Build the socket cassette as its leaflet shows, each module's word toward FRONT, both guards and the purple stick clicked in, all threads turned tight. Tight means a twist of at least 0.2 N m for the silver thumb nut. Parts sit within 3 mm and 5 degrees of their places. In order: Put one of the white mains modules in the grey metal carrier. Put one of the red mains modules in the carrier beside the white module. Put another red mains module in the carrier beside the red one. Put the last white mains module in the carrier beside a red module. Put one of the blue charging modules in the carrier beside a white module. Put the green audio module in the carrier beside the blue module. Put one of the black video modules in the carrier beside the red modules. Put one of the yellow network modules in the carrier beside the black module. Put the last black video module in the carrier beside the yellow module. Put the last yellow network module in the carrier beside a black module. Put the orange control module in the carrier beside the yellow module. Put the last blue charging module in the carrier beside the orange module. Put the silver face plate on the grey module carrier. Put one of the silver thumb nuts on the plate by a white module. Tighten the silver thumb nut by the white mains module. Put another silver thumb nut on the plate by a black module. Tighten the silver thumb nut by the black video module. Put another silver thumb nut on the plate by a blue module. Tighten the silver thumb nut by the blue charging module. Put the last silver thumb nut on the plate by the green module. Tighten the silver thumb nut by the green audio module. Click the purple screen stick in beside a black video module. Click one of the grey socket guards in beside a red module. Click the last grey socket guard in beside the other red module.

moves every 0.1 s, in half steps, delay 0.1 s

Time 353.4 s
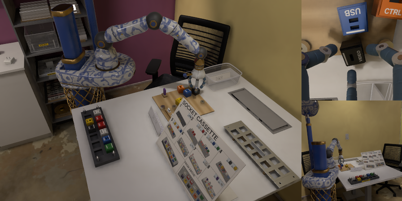C540 R570729551500600500520500598054t500465646i530518647m469518647e503620561

R500518500
R500512500
hold
hold
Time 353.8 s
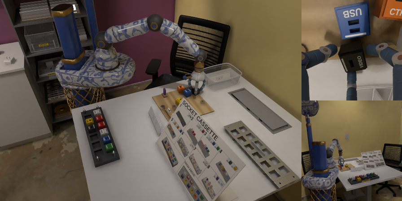C540 R570732551500600500520500598054t500465646i530518647m469518647e504622561

R500500500
hold
Rt500502501i498498500m503498500
Rt500504501i496497500m505497500
Rt500505500i496497500
Rt500506500i495498500m505497500
Rt500506500i495498500m505497500
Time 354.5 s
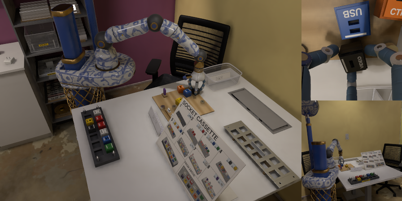C540 R570732551500600500520500598046t500469647i527515647m474515647e504622561

Rt500503499i497498499m504498499
Rt500507497i491494496m509495496
Rt500511495i486491493m515491493
R500498500t500513495i484490493m516491493
R500490500i485491494m515491494
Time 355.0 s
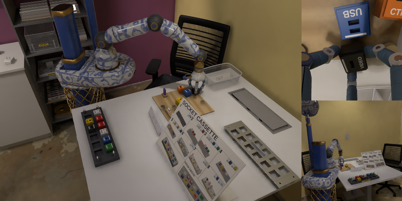C540 R570732551500600500520500598042t500470647i525515646m475514646e504622561

R498480500
R498466498
R495452497500506500500
R484438493500520500500
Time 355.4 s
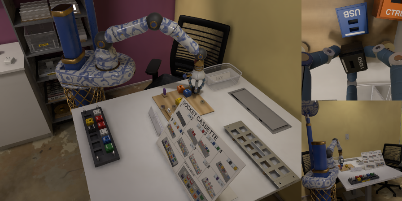C540 R570726550500600500520500598042t500470646i525515646m476514646e502617561

R469432486500538500500
R446440474500558500500
R426450465500574500500
R408464456502586502500i486490494e451432511
